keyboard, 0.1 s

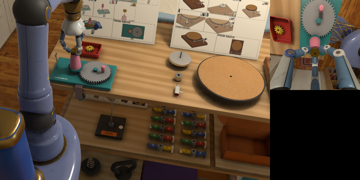R -178 836 1086, 0 100 -1, -48 -1 -88, 25, tips 0 -20 147, 18 10 147, -18 10 147. Base. Camera 966, 5 69 72, 100 -8 0

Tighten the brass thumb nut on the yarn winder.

> d1 e1 x16
